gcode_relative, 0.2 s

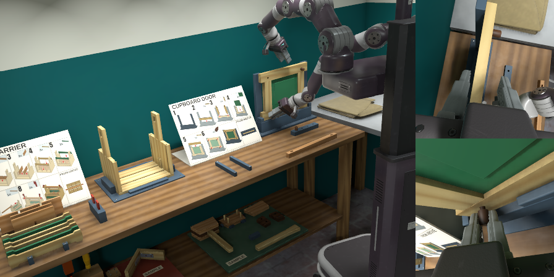R 561 224 97, 56 62 -54, 20 -74 -64, 14. L 620 113 363, 15 -52 -84, -97 -26 -1, 42. Base. Camera -1279 1090 832, 89 -25 -38, -30 -95 -9

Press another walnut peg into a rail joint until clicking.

T1 G91 G1 X4.9 Y0.8 Z-0.7 A0.0 B0.0 C0.0 S0.0
T2 G91 G1 X-0.6 Y-0.2 Z0.3
